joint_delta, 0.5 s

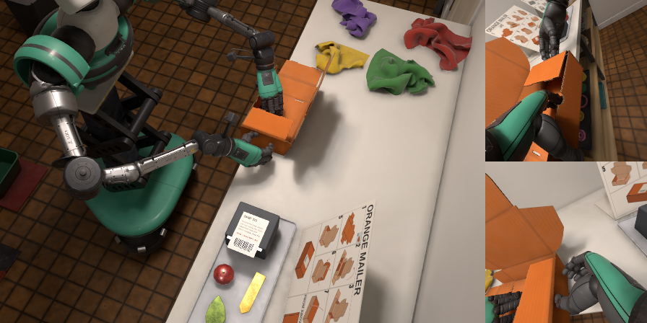R joints 72 50 -80 101 48 -32 112, 596 -55 870, 13 84 -53, 91 -32 -28, 39, tips 15 19 125, 21 74 125, 4 73 125, -12 75 122, -28 77 109. L joints 48 34 -38 95 61 -75 -26, 548 123 820, 2 9 -100, -51 86 6, 96, tips 15 8 122, 21 -106 124, 4 -106 125, -13 -107 122, -28 -104 102. Torso joints 214. Base. Camera 819 -864 2073, -18 51 -84, 94 34 0

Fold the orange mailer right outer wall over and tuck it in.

R491496504491480507509540t508472498i500516500m500517500r500515500l500516499 L512487480471493479496499t499499500i500500501m503501502r500500500l500500500 B500500500
